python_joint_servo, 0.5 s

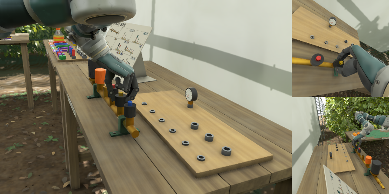R joints 111 48 -116 135 -121 88 -65, 444 -141 101, -1 0 -100, 89 -45 -1, 25, tips 14 26 124, 24 66 125, 7 67 126, -10 40 58, -21 40 53. Torso joints 662. Base. Camera 143 -802 369, 48 81 -34, 87 -49 4
arm.servo_j([1.933, 0.846, -2.022, 2.357, -2.120, 1.538, -1.131])
arm.gripper.move(0.025)
arm.move_thumb(0.014, 0.026, 0.124)
arm.move_index(0.024, 0.066, 0.125)
arm.move_middle(0.007, 0.067, 0.126)
arm.move_ring(-0.010, 0.040, 0.058)
arm.move_little(-0.021, 0.040, 0.053)
torso.move(0.662)
base.move(0.000, 0.000, 0.000)

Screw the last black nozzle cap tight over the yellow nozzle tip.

arm.servo_j([1.909, 0.671, -1.990, 2.219, -1.866, 1.776, -0.641])
arm.gripper.move(0.009)
arm.move_thumb(0.021, 0.066, 0.105)
arm.move_index(0.021, 0.046, 0.117)
arm.move_middle(0.006, 0.046, 0.116)
arm.move_ring(-0.011, 0.042, 0.056)
arm.move_little(-0.021, 0.041, 0.051)
